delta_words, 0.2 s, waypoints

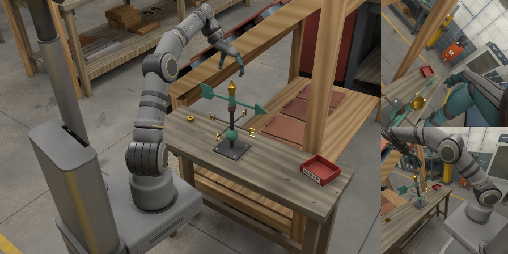R 105 639 1226, 0 100 0, 79 0 -61, 78, tips 13 -6 104, 18 84 105, 3 86 105. Base. Camera 1758, -4 58 81, 100 6 0

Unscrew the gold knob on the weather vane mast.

R left 1 down 12 tipaway 0 close 9t500510501i500495501m500498500
